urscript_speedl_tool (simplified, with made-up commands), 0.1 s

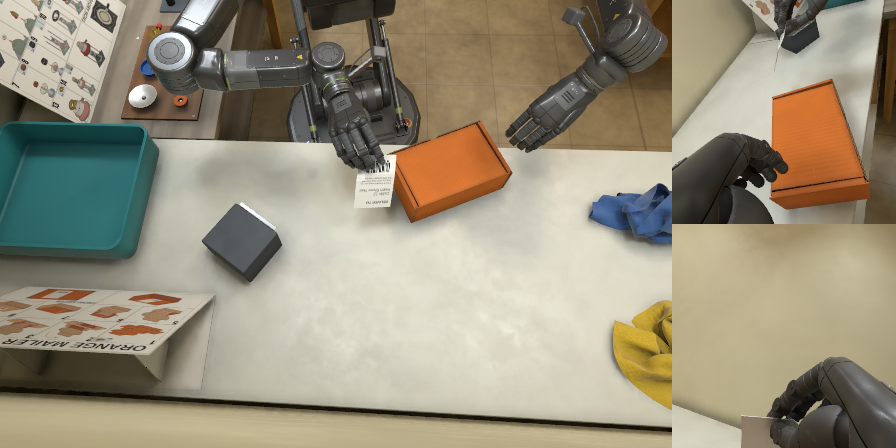R 43 757 441, 43 58 -69, -6 -74 -67, 0, tips 16 46 123, 24 53 125, 4 58 124, -12 54 120, -27 55 109. L 353 785 534, -8 98 21, 77 -7 63, 70, tips 15 -5 125, 21 -89 125, 4 -89 126, -12 -90 121, -27 -92 108. Base. Camera 1709, -4 93 38, 100 4 0

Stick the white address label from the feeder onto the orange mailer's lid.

right: speedl(in_tool([0.266, -0.057, 0.100, 0.28, 0.57, -0.53]), a=5)
right: rq_move(255)
right: set_thumb([0.001, 0.040, -0.030])
right: set_index([-0.005, -0.019, -0.020])
right: set_middle([0.000, 0.000, 0.000])
right: set_ring([0.000, -0.018, 0.001])
right: set_little([0.000, 0.000, 0.000])
left: speedl(in_tool([-0.016, -0.040, -0.035, -0.48, -0.43, 0.50]), a=5)
left: rq_move(71)
left: set_thumb([0.000, 0.000, 0.000])
left: set_index([0.000, 0.000, 0.000])
left: set_middle([0.000, 0.000, 0.000])
left: set_ring([0.000, 0.000, 0.000])
left: set_little([0.000, 0.000, 0.000])
set_base([0.000, 0.000, 0.00])
